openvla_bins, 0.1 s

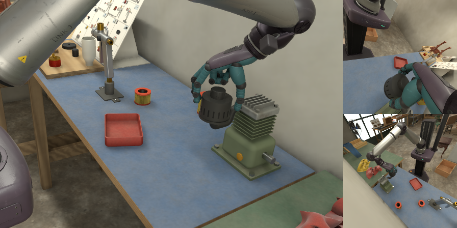R 103 -30 779, -9 87 48, -93 -24 26, 76, tips 14 2 124, 24 92 125, 6 93 125, -10 40 64, -21 38 57. Camera 507, 8 -87 -48

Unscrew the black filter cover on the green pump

128 128 128 128 128 128 201 128 128 128 128 128 128 128 128 128 128 127 129 128 128 128
